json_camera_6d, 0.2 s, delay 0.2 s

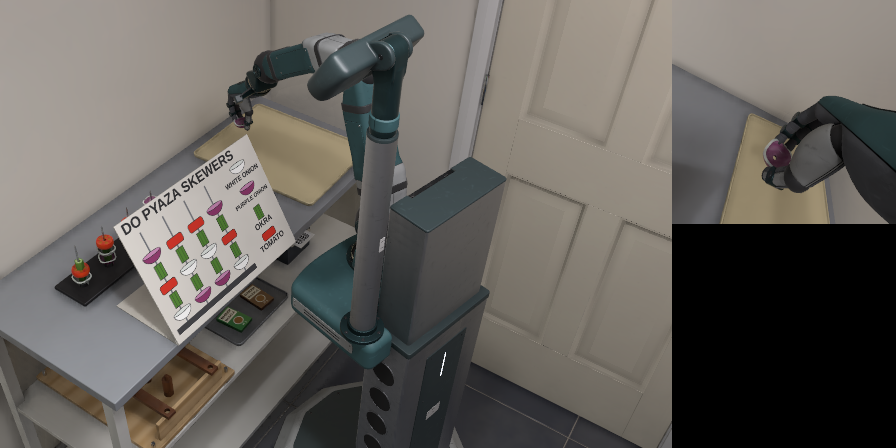R -242 -265 2013, -4 75 66, -60 -55 58, 32, tips 15 23 124, 21 70 125, 4 70 125. Base. Camera 1345, 5 -75 -66
{"arm": {"position": [-0.242, -0.265, 2.013], "rotation": [-0.797, 0.374, -0.474, -0.603, -0.546, 0.582], "gripper": 0.032, "thumb": [0.015, 0.023, 0.124], "index": [0.021, 0.070, 0.125], "middle": [0.004, 0.070, 0.125]}, "base": [0.000, 0.000, 0.000]}

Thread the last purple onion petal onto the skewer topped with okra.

{"arm": {"position": [-0.316, -0.221, 1.944], "rotation": [-0.668, 0.468, -0.579, -0.743, -0.470, 0.477], "gripper": 0.017, "thumb": [0.016, 0.031, 0.123], "index": [0.021, 0.063, 0.124], "middle": [0.004, 0.068, 0.125]}, "base": [0.000, 0.000, 0.000]}
